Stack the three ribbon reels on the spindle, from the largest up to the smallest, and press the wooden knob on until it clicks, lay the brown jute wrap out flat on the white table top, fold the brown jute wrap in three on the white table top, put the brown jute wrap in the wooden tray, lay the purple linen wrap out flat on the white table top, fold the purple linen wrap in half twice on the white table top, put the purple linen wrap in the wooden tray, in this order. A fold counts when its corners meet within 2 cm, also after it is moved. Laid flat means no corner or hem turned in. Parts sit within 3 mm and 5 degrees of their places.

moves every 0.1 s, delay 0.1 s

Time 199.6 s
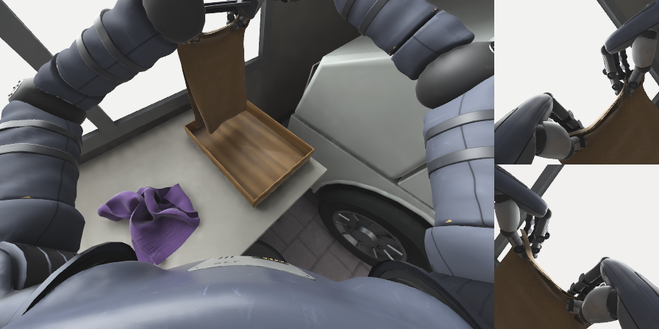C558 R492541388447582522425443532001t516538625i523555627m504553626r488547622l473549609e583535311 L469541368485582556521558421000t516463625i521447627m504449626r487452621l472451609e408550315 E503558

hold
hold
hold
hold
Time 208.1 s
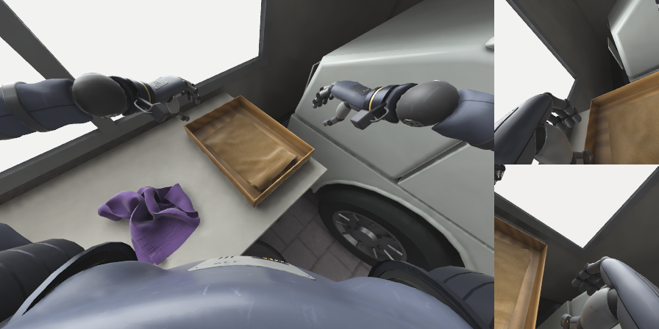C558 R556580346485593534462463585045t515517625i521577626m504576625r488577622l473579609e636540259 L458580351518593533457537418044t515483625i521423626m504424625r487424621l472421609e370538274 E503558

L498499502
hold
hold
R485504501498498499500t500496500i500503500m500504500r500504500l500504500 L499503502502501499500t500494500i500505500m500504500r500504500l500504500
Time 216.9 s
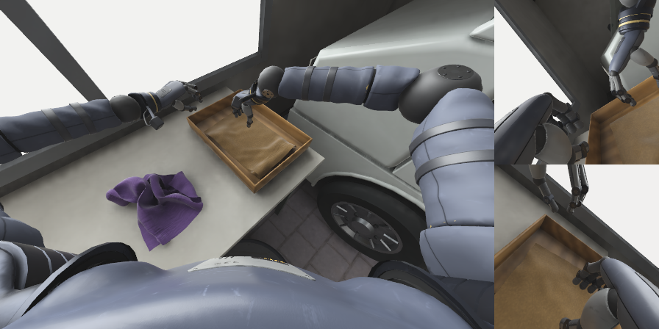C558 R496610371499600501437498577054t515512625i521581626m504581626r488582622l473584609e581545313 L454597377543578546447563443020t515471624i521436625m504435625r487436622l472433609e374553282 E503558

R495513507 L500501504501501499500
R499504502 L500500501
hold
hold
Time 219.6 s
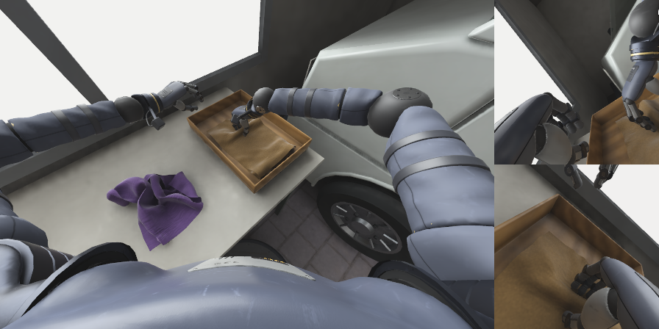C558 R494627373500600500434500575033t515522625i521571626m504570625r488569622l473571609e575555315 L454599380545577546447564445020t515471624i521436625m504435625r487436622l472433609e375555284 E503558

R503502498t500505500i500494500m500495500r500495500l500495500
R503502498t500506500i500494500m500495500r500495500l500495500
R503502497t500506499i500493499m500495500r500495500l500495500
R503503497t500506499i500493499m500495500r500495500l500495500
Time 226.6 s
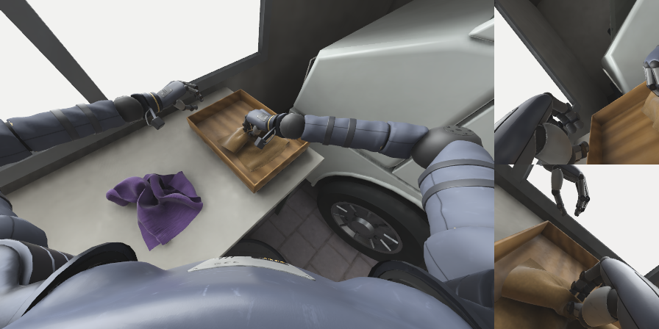C558 R502619364477594526438465570002t514537624i522555626m504553626r487550622l473550609e601565302 L454598380545577546447564445020t515471624i521436625m504435625r487436622l472433609e375554284 E503558

R497505504496500497500
hold
hold
hold
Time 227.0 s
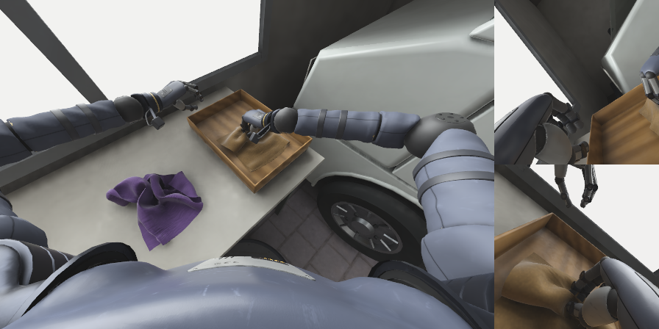C558 R501622365482596520437473572002t514537624i522555626m504553626r487550622l473550609e597562306 L454598380545577546447564445020t515471624i521436625m504435625r487436622l472433609e375554284 E503558

hold
Rt503520492
Rt502512495i499495497m500499498r500504500l498506501
Rt501496499i499508500m500511500r500515501l498513501
Rt501485500i499516500m500516500r500519501l499520500
Rt501482501i499517500m500518500r501513499l501519499
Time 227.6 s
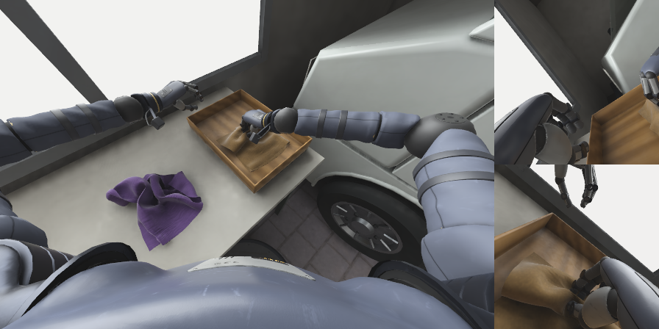C558 R501622365482596520437473572007t514537623i521559625m504559625r487558623l471558610e597562305 L454598380545577546447564445020t515471624i521436625m504435625r487436622l472433609e375554284 E503558

Rm500511500r501509499l501512499
Rt500495500i500504500r501506499l501506499
Rt500499500m500501500r500505500
hold
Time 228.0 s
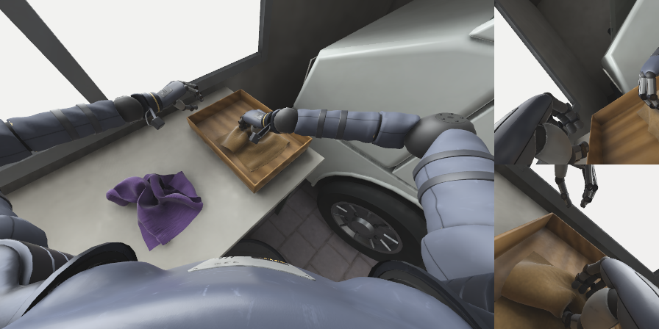C558 R501622365482596520437473572037t515521624i521573625m504573625r488571622l472574609e597562305 L454598380545577546447564445020t515471624i521436625m504435625r487436622l472433609e375554284 E503558

hold
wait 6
R500498500
R500485500
R502473502500499499500
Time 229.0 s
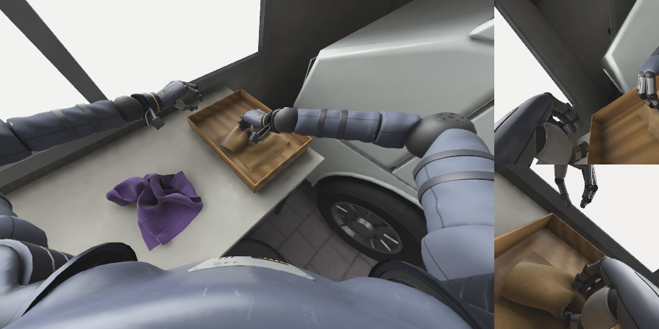C558 R501621365482596520437473572037t515521624i521572625m504573625r488573622l472574609e597562305 L454598380545577546447564445020t515471624i521436625m504435625r487436622l472433609e375554284 E503558

R506469510500495499500
R511473519499491499500e497455504 Le500500500
R513480524499490499500e493457504
R512485525499491499500e493479503
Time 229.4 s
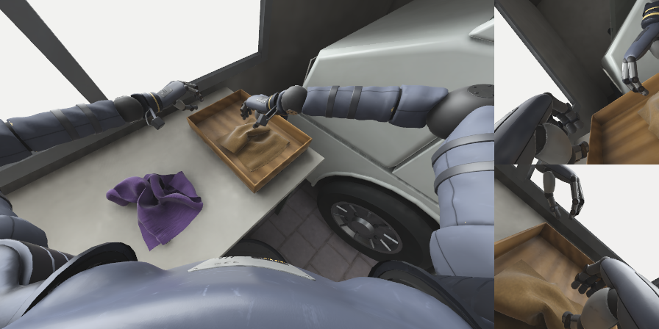C558 R504609371481597518430474566037t515521624i521572625m504573625r488573622l472574609e597548307 L454598380545577546447564445020t515471624i521436625m504435625r487436622l472433609e375554284 E503558

R511489523499491499500e497507502
R511490521499491500500e500522501
R511493519499492500500e498525501
R507495513500494500500e497516501
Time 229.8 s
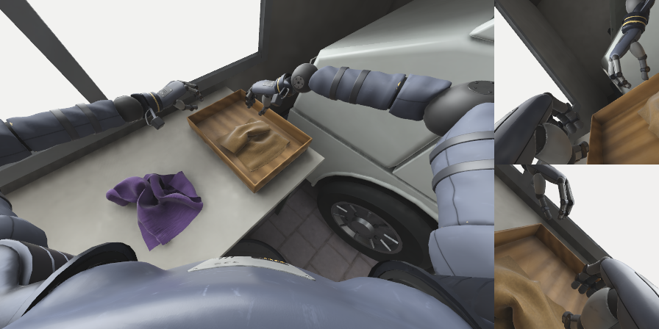C558 R509604381480597514422476557037t515521624i521572625m504573625r488573622l472574609e595547308 L454598380545577546447564445020t515471624i521436625m504435625r487436622l472433609e375554284 E503558

hold
hold
hold
R500501501501502501500t500502500i500499500m500498500r500498500l500498500 L507501497499496501500
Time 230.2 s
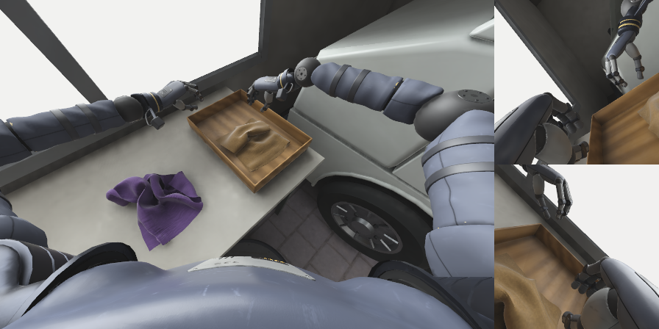C558 R510603383480597513419476554037t515521624i521572625m504573625r488573622l472574609e595551308 L454598380545577546447564445020t515471624i521436625m504435625r487436622l472433609e375554284 E503558

R498503502502504502500t500505500i500495500m500495500r500495500l500494500 L514503494497491502500
R497504502504505504500t500505500r500495500 L518505491495487502500
R496504502505506505500t500505500i500495500m500495500r500495500l500495500 L520504489494484502500
R496506502504507504500t500504500i500496500m500496500r500496500l500497500 L520504489494483503500e510528504
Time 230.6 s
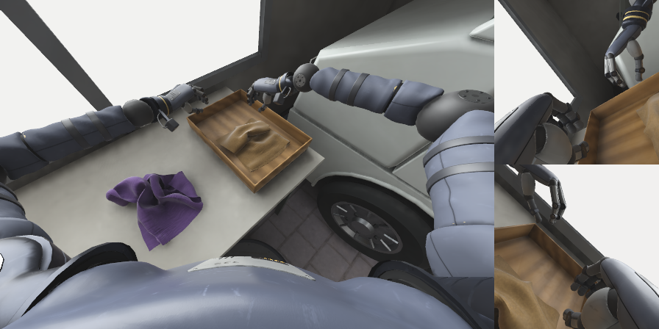C558 R509604384477595519424470558028t515525624i521568625m504568625r488568622l472569609e595551308 L460600377536580548454559434020t515471624i521436625m504435625r487436622l472433609e375563283 E503558

R496505503504507504500t500501500i500499500m500499500 L520503490494483503500e514519512
R495505502504507505500t500508498i500496499m500498499 L521504491494483502500e518518517
R494506502504506505500t500502500i500499500m500499500 L521505490494483502500e523519520
R494506501504506505500t501509498i500495499m500497499 L520505490495483503500e526517522
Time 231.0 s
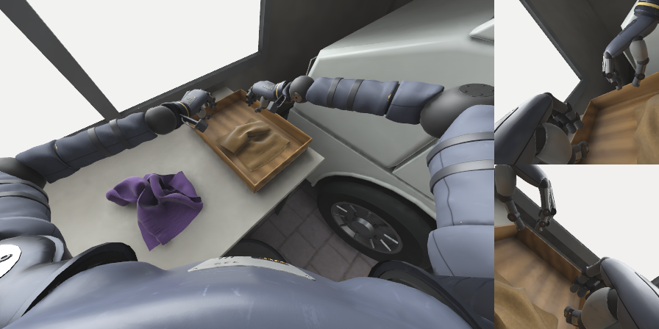C558 R507606386473592527433461563019t515531624i521564625m504565625r488565622l472567609e595549308 L469602373521586547472551419020t515471624i521436625m504435625r487436622l472433609e381573287 E503558

R496506502505507505500t500498501i500500501m500499501 L519506491494483503500
R498507503505507505500 L518508493494483503500
R499509503504507504500 L516511493494484503500
R498516502503505503500i500501500 L512524493496489503500
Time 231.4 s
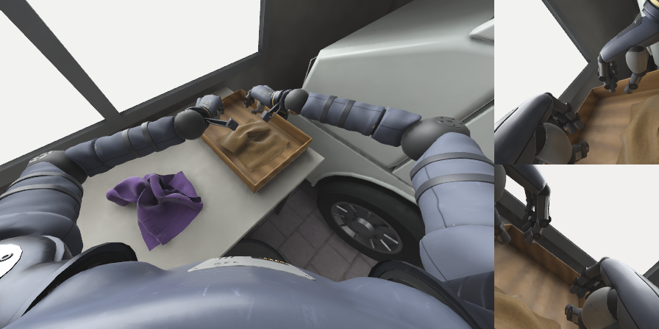C558 R505610387469588536442452566018t515531624i521564626m504564626r488565622l472567609e596564305 L476605369506590543492543410020t515471624i521436625m504435625r487436622l472433609e393581297 E503558

R497524502t500499500 L510536494498495502500
R498525501 L506535497e508515496
R499521500 L501528499e502509495
R500518500 L500522499e500507495
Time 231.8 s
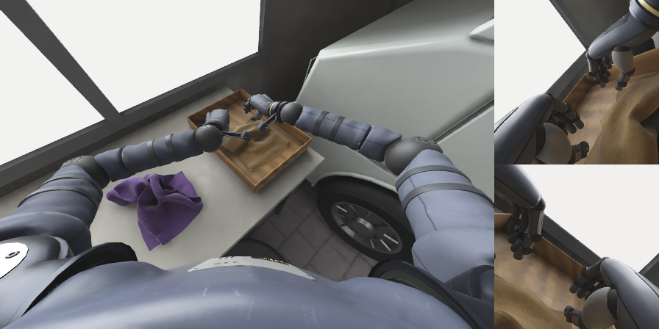C558 R504619387468587538445450567020t515530624i521564626m504564626r488565622l472567609e594576302 L480619367501591540498540409020t515471624i521436625m504435625r487436622l472433609e402588298 E503558

R500516500 L500517500e501506496
R500510500 L500510500e501503498
hold
hold
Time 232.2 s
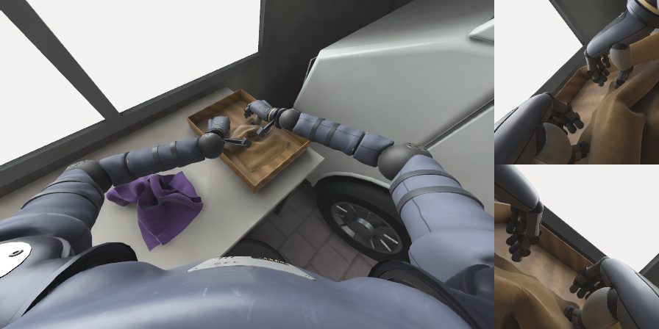C558 R504625388468587539445450567019t515530624i521564626m504564626r488565622l472567609e592580302 L480625367501591540498540409019t515470624i521436625m504435625r487436622l472433609e402591297 E503558

hold
hold
R495500506t500499501 L494500506t499501501
R489500513t500498501 L489500512
R486500516 L486501515
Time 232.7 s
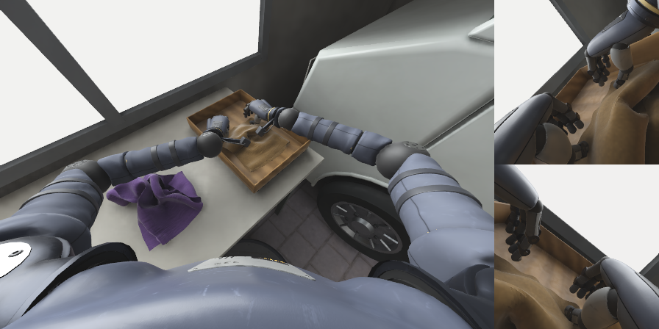C558 R503625389468587539445450567019t515530624i521564626m504564626r488565622l472567609e591580303 L478625368501591540498540409020t515471624i521436625m504435625r487436622l472433609e401591297 E503558

R487500516 L486501515
R488501515 L487501514
R488501516 L487501514
R487501516 L487501514
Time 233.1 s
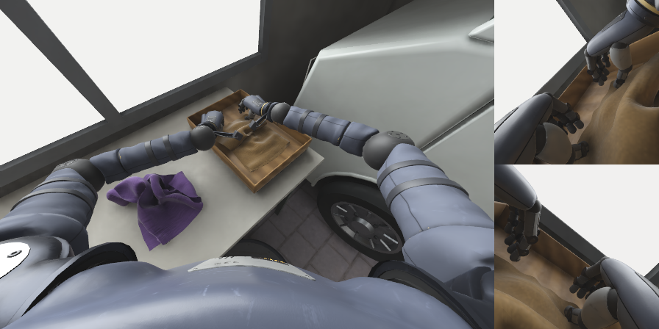C558 R497625396468587538445450567020t515530625i521564626m504564626r488565622l472567609e583576308 L472625375501592540498540408019t515470625i521436625m504435625r487436622l472433609e399588296 E503558

R487501516 L487501514
R487502515t500498500 L487501514
R488502515 L487501514e495493501
R488501515 L488501514t499502500
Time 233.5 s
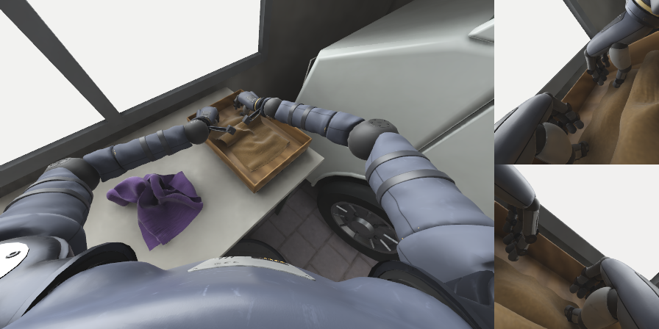C558 R491625403468587538445450567019t515530624i521564626m504564626r488565622l472567609e573572312 L467625381501592540498540408019t515470625i521436625m504435625r487436622l472433609e397587296 E503558

R489501514 L489501512
R493501509 L492501508
R498501504
hold
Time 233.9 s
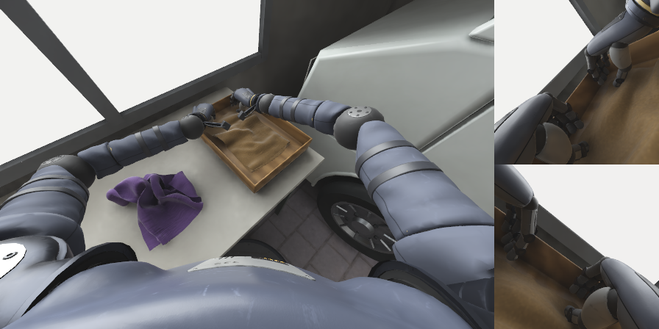C558 R488624407468587538445450567020t515530624i521564626m504564626r488565622l472567609e562565315 L463625385501592540498540409019t515470624i521436625m504435625r487436622l472433609e396584296 E503558

L501501500
Lt500502500
R500498500 L500498500
R500486500t499498500 L500486500
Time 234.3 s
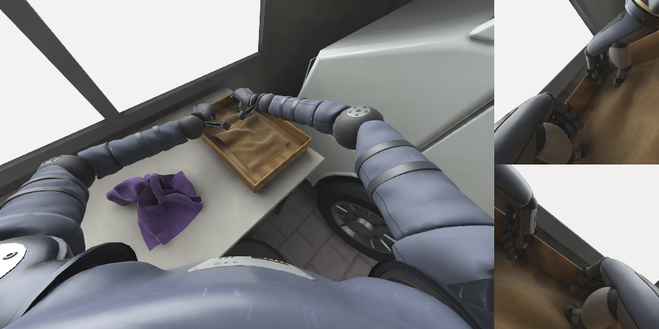C558 R488624407468587538445450567020t515529624i521564626m504564626r488565622l472567609e562565315 L463625385501592540498540409019t515470624i521436625m504435625r487436622l472433609e396584296 E503558

R501471500 L501471499t500502500
R507461496499500499500t500501500 L505461491t500499500
R515461491497500498500 L508460482499500500500e495484505
R525472485495499496500 L512471472498500500500e496488503
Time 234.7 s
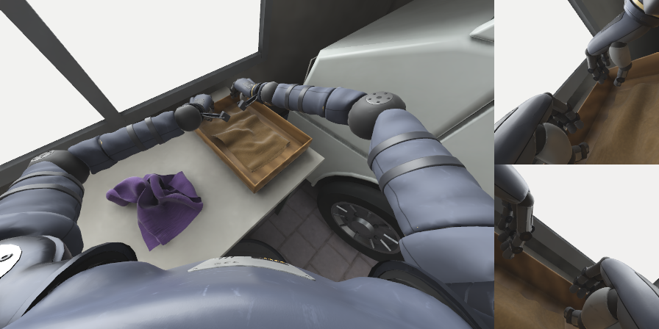C558 R490612406469588537445452568021t515528624i521564626m504564626r488565622l472567609e567557316 L464612382501592540498540408021t515472624i521436625m504435625r487436622l472433609e394581297 E503558

R532485481493498494500 L516482464497500500500e500496502
R536490480492498493500e493426492 L518488460497500500500e503500502
R539490481492499493500e488434489 L518490460497500500500e505501504
R534492483493499494500e498458489 L514492466497500500500
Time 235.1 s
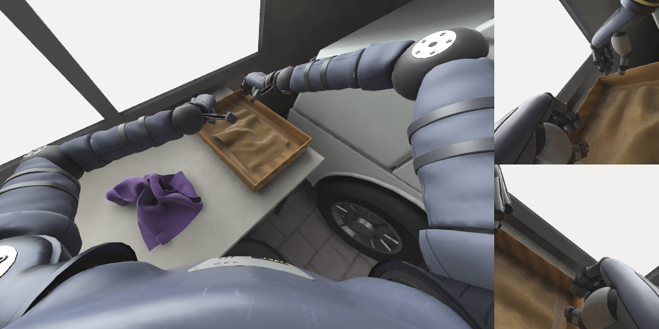C558 R504605398477593528439463571020t515529625i521564626m504564626r488565622l472567609e572532314 L471604366501593537498537407020t515471624i521436625m504435625r487436622l472433609e393578298 E503558

R524496486494499495500e507479492 L511494475
R513499493496500497500e504490496 L507497487
R504500499e499496499 L503500496499500500500
R499500500e498499500
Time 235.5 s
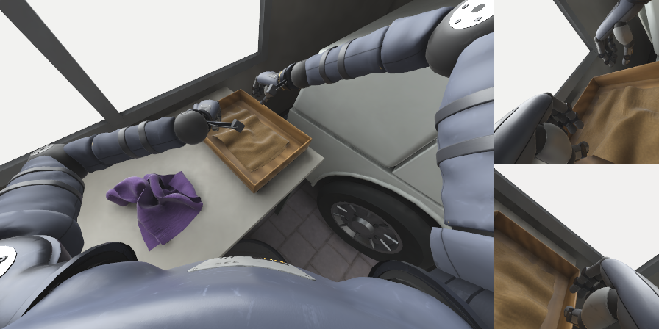C558 R513603393482596521437472573020t515529625i521564626m504564626r488565622l472567609e573520311 L475602357501594535498535406020t515471624i521436625m504435625r487436622l472433609e395578299 E503558

Re499500500
hold
hold
hold
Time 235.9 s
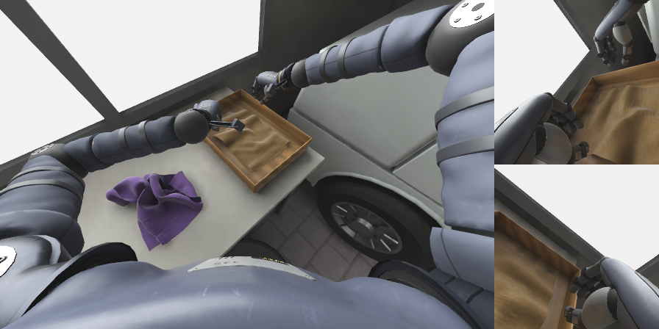C558 R513603393482596521437472573020t515529625i521564626m504564626r488565622l472567609e573520310 L475602357501594534498534406020t515471624i521436625m504435625r487436622l472433609e395578300 E503558

hold
hold
R499499500
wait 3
R511498487500498500500 L502499506500498500500
R523496473500497500500 L504499512500495500500
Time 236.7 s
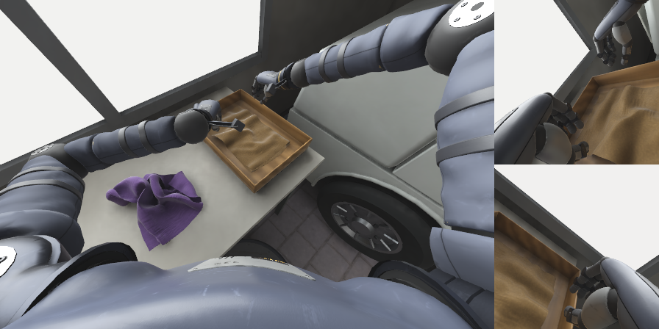C558 R513603393482596521437472573020t515529625i521564626m504564626r488565622l472567609e573520310 L475602357501594534498534406020t515471624i521436625m504435625r487436622l472433609e395578300 E503558

R532494464500497500500 L507498516501494500500
R534494459499496500500 L508498518501493501500
R534494457499495500500 L508499522501492500500
R532495459500495500500 L509500526501492500500
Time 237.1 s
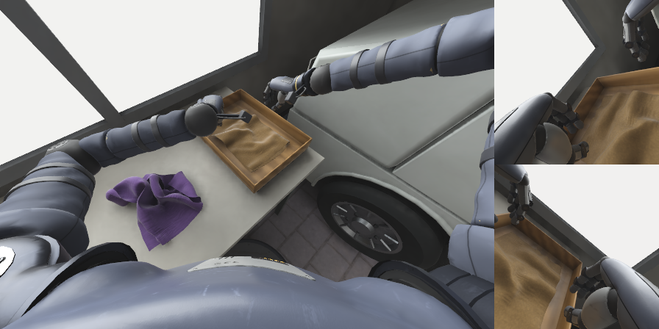C558 R525600379481596520434472569020t515529625i521564626m504564626r488565622l472567609e591516302 L477601364498594535506535406020t515471624i521436625m504435625r487436622l472433609e402579304 E503558

R525496468500496500500 L510501525501493500500
R519498477499497500500 L511502523501493500500e523498512
R515499482 L510502523501493500500
R513499483499499500500e517501485 L509503524501493501500
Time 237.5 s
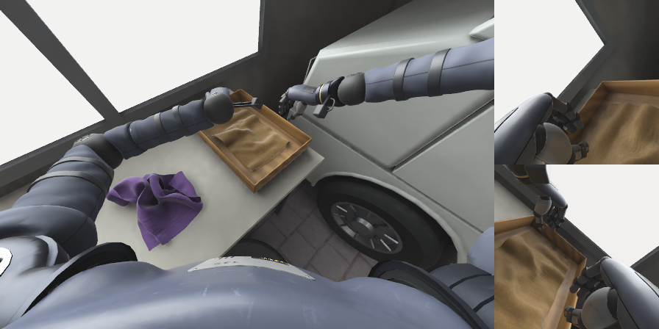C558 R536599365480596520430472565020t515529625i521564626m504564626r488565622l472567609e606514291 L481602375494593535517536408020t515471624i521436625m504435625r487436622l472433609e412580310 E503558

R514499482500498500500e520506483 L513505531502491501500
R516499480e522507480 L519506541502488501500
R516500481499499500500e520507481 L523507546502487500500
R513500483499499500500e518507482 L522508547503487500500
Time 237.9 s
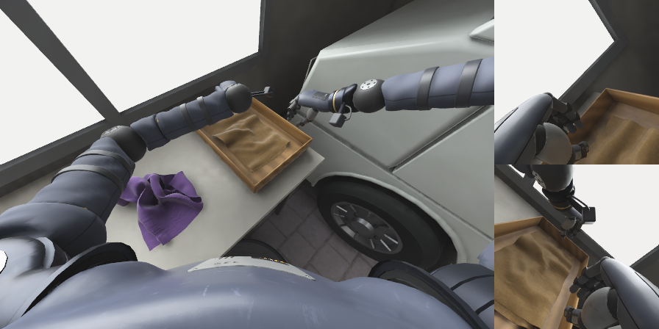C558 R543598356479596519428472564020t515529625i521564626m504564626r488565622l472567609e615515284 L487604389487593535529537412020t515471624i521436625m504435625r487436622l472433609e428579315 E503558

R510500486e514507485 L518507541503489501500
R508500489500499499500e511505488 L514506531502492501500
R505500493 L509503519501495500500
R501499497500499500500
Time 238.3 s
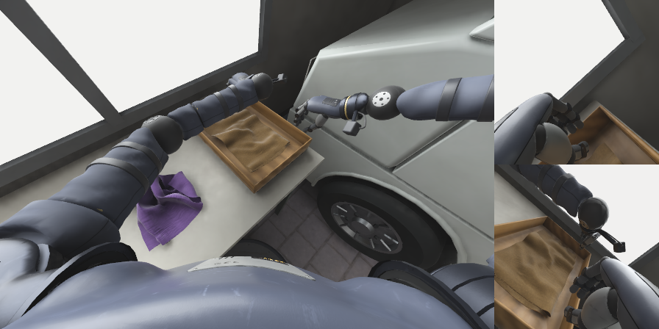C558 R548598350479596518428472563020t515529625i521564626m504564626r488565622l472567609e622518276 L495607406480592535543540419020t515471624i521436625m504435625r487436622l472433609e451575319 E503558

hold
hold
hold
L499500500 B500500499
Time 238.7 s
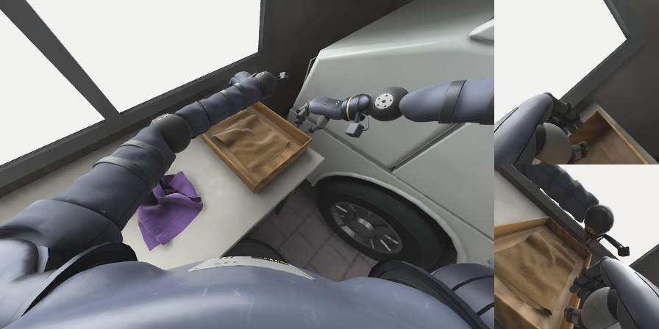C558 R548598349479596518427472563020t515529625i521564626m504564626r488565622l472567609e623519276 L496608408480592535545540420020t515471624i521436625m504435625r487436622l472433609e455574319 E503558

R502500499 L498500500 B500500497
R503500499500501500500 L496500500 B500500494
R504500498e503502496 L494500500500499500500 B500500491
R505500498500501500500e505504494 L493500500 B500500488
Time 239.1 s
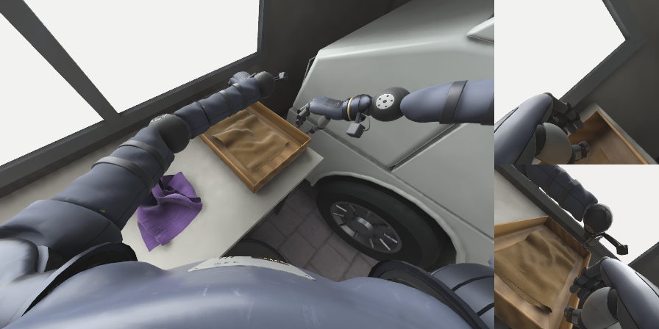C558 R549598349479596518427472563020t515529625i521564626m504564626r488565622l472567609e623519275 L495608408480592535545540420020t515471624i521436625m504435625r487436622l472433609e453574319 E503558

R506500498500502500500e505504494 L490500499500498500500 B500500485
R506499498 L486500499500497500500 B500500483
R505499498500501500500 L482499499500497500500 B500500482
R503500498 L479499499500497500500 B500500480
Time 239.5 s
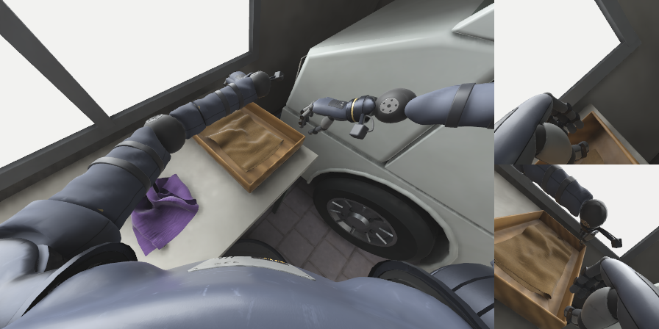C558 R551598348480596519429472565020t515529625i521564626m504564626r488565622l472567609e625520273 L490607408479592534547540421020t515471624i521436625m504435625r487436622l472433609e450574319 E503558

R502500498 L477500498500497500500 B500500479
R503500499500501500500 L476500498500496500500 B500500478
R503500499 L474500497500496500500 B499500478
L473500496500496500500e479500499 B499500478
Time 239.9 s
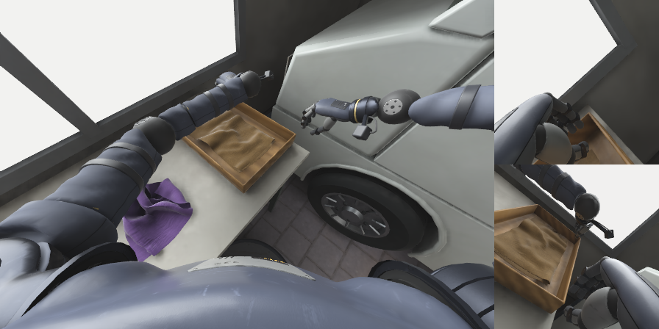C558 R553598348480596519429472565020t515529625i521564626m504564626r488565622l472567609e626520271 L480607407478592533551540424020t515471624i521436625m504435625r487436622l472433609e443576318 E503558

L472500496500495500500 B500500477
R500500499 L473499496500496500500 B500500478
R500500500 L473501496500496500500 B499500480
R498500501 L472500495500496500500 B499500481
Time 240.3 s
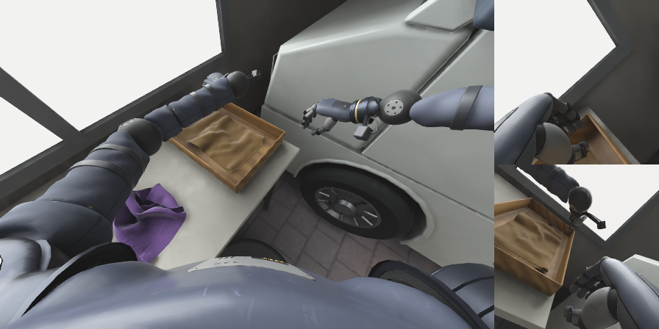C558 R553598347480596519430472566020t515529625i521564626m504564626r488565622l472567609e626521271 L469607406476592532556540427020t515471624i521436625m504435625r487436622l472433609e434577317 E503558

R497499501 L474499494500496500500 B500500482
R497500501500499500500 L477500495500496500500 B500500485
R496500502 L479501496500496500500 B500500488
R495500502500499500500 L481500496500497501500e486497497 B500500491
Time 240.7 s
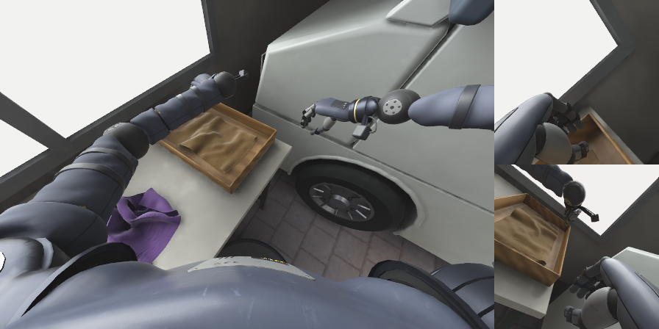C558 R552598348480596519429472565020t515529625i521564626m504564626r488565622l472567609e626521272 L457607404474591531560540431020t515471624i521436625m504435625r487436622l472433609e426578315 E503558

R494499502e495496506 L484499496500498500500 B500500493
R494500502500499500500e494496507 L487500496500498500500 B499500496
R495500502500498500500e495497506 L490500497500498500500
R496500502e496498505 L493500498
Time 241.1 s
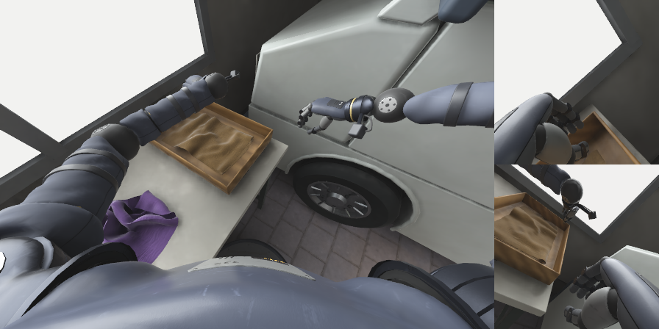C558 R550598349479596518428472564020t515529625i521564626m504564626r488565622l472567609e624520274 L450608402472591530563541433020t515471624i521436625m504435625r487436622l472433609e421577314 E503558

R497500501e497499504 L496500499500499500500
R497500501500499500500e497498503 L497500499
Re498499502
hold
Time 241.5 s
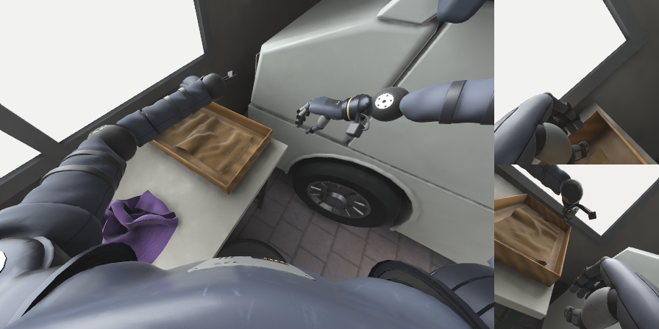C558 R548598349479596518427472563020t515529625i521564626m504564626r488565622l472567609e622519276 L448608401472591529564541435020t515471624i521436625m504435625r487436622l472433609e419578313 E503558

hold
hold
L505502495498498497500t500506500i500494500m500494500r500494500l500494500
L509504489495496495500t500514500i500485500m500486500r500485500l500487500
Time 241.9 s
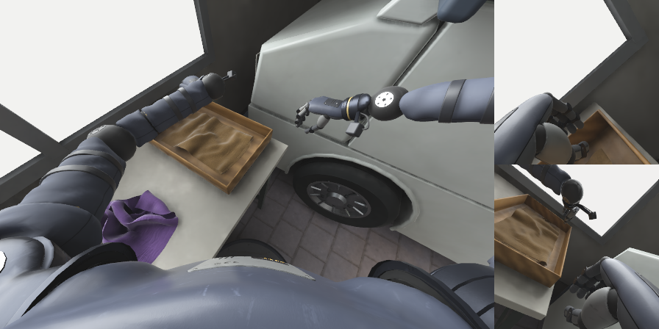C558 R548598349479596518427472563020t515529625i521564626m504564626r488565622l472567609e622519276 L448608401472592529564540435020t515471624i521436625m504435625r487435622l472433609e419578313 E503558

L513506484493495493500t500516500i500484500m500484500r501485500l501487500
L516507481493494491500r500489500l501490500
L517508480492493491500r500495500l500494500
L516507481492493491500
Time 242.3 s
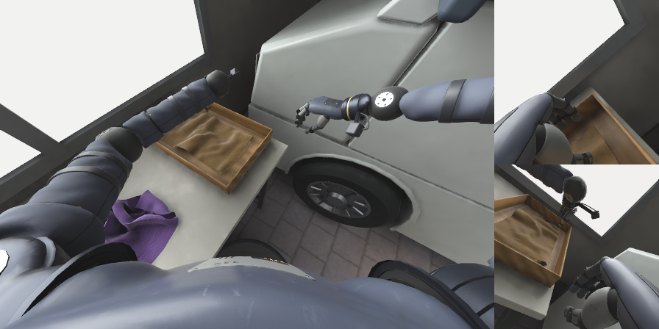C558 R548598349479596518427472563020t515529625i521564626m504564626r488565622l472567609e622519276 L454611393481597518573526437052t515486624i521420626m504419625r487420622l473419610e422579314 E503558

L516508482492493491500
L514510483492494491500
L512515486493496491500
L509520490494497493500
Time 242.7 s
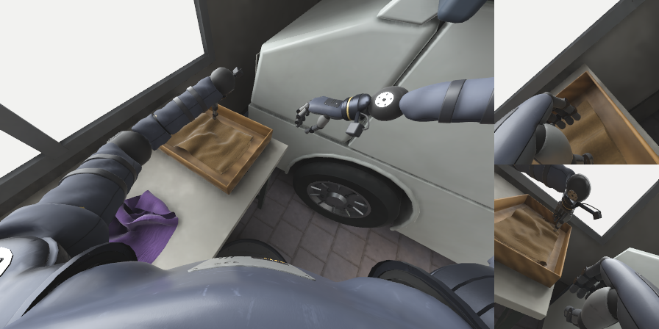C558 R548598349479596518427472563020t515529625i521564626m504564626r488565622l472567609e622519276 L461615385494600505581508443054t515487624i521419625m504418625r487418622l472416610e426583313 E503558

L505520494496498495500
L503515498498500497500e499504498
L501512499
L500510500
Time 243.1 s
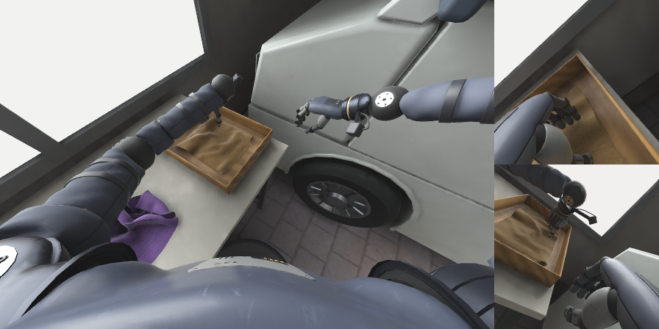C558 R548598349479596518427472563020t515529625i521564626m504564626r488565622l472567609e622519276 L464623382501600499583499444054t515487624i521419625m504418625r487418622l472416610e427586312 E503558

L500510500
L500509500
L500506500
hold
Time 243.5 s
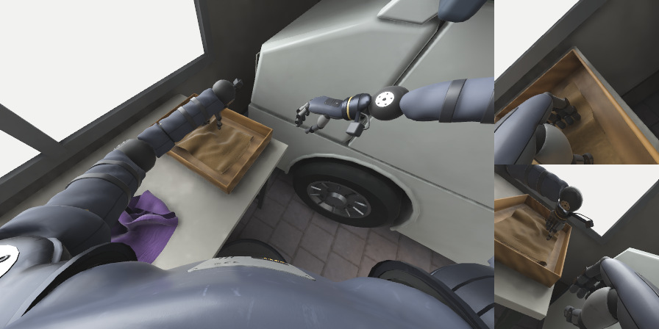C558 R548598349479596518427472563020t515529625i521564626m504564626r488565622l472567609e622519276 L464626382500600500583499444053t515487624i521419625m504419625r487418622l472416610e428588311 E503558

Li500499500
hold
Lt500494500i500504500m500504500r500504500l500503500
L500502499i500505500m500505500r500505500
L501502499r500505500l500503500
Lt500496500i500505500m500505500r500505500l500503500
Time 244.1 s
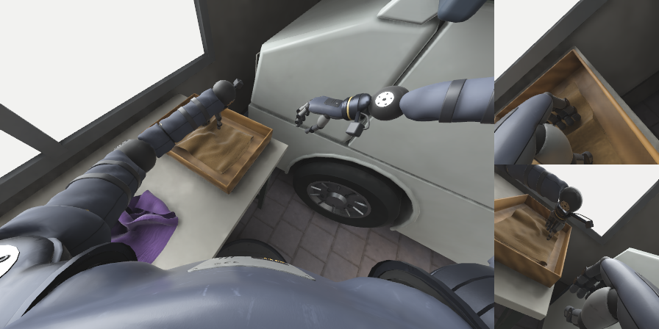C558 R548598349479596518427472563020t515529625i521564626m504564626r488565622l472567609e622519276 L464626382500600500583500444048t515484624i521421625m504421625r487421622l472419610e428588311 E503558

L502502498t500496500i500505500m500505500r500505500l500503500
Li500505500m500505500r500505500l500503500
L502502498t500496500i500505500m500505500r500505500l500503500
Lt500496500i500505500m500505500r500505500l500503500
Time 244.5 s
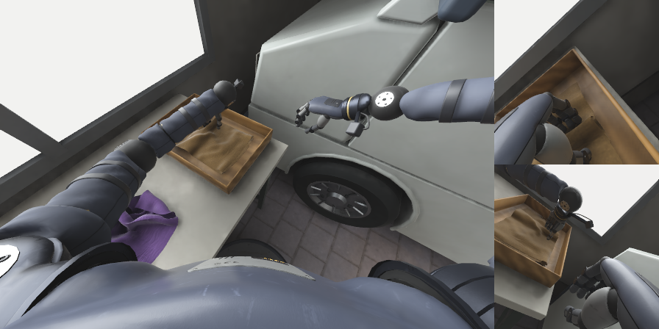C558 R548598349479596518427472563020t515529625i521564626m504564626r488565622l472567609e622519276 L464626382500600500583500444039t515480624i521426625m504426625r487427622l472422610e428588311 E503558

L502502499t500496500i500505500m500505500r500505500l500504500
L502502499t500495500i500505500m500505500r500505500l500504500
L501502498t500495500i500505500m500505500r500505500l500504500
L501502498t500495500i500505500m500505500r500506500l500505500
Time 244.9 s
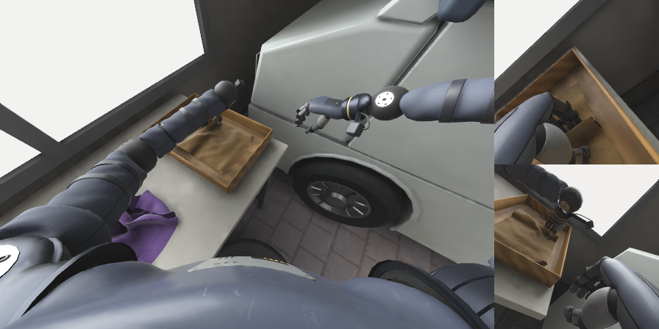C558 R548598350479596518427472563020t515529625i521564626m504564626r488565622l472567609e622519276 L465626382500600500583500444030t515476625i521432625m504431625r487433622l472427610e428588311 E503558

L501502498t500494500i500505500m500505500r500506500l500505500
Lt500494500i500505500m500505500r500506500l500506500
L501502499t500494500i500505500m500505500r500506500l501506500
L502502499t500494500i500505500m500505500r500506500l501506500
